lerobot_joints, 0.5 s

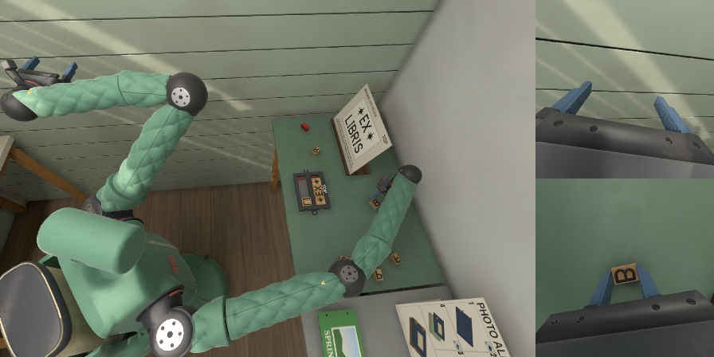R joints 96 28 -101 43 -74 106 -158, 997 -370 887, -32 4 -95, 11 99 0, 41. L joints 129 -7 53 142 121 95 -106, 240 669 1345, 67 74 -7, 73 -67 -10, 110. Torso joints 511. Base. Camera 298 -349 1947, 32 33 -89, 76 -65 4
{"right_j1.pos": 95.8, "right_j2.pos": 28.3, "right_j3.pos": -100.6, "right_j4.pos": 43.5, "right_j5.pos": -74.1, "right_j6.pos": 105.6, "right_j7.pos": -158.2, "right_grip.pos": 37, "left_j1.pos": 128.9, "left_j2.pos": -6.9, "left_j3.pos": 53.2, "left_j4.pos": 142.4, "left_j5.pos": 121.1, "left_j6.pos": 95.4, "left_j7.pos": -105.9, "left_grip.pos": 100, "t1.pos": 510.5, "forward.pos": 0.0, "left.pos": 0.0, "turn_left.pos": 0.0}

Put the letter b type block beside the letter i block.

{"right_j1.pos": 98.4, "right_j2.pos": 29.3, "right_j3.pos": -100.7, "right_j4.pos": 45.9, "right_j5.pos": -72.1, "right_j6.pos": 106.7, "right_j7.pos": -153.5, "right_grip.pos": 1, "left_j1.pos": 129.0, "left_j2.pos": -6.9, "left_j3.pos": 53.2, "left_j4.pos": 142.4, "left_j5.pos": 121.1, "left_j6.pos": 95.5, "left_j7.pos": -106.0, "left_grip.pos": 100, "t1.pos": 511.1, "forward.pos": 0.0, "left.pos": 0.0, "turn_left.pos": 0.0}
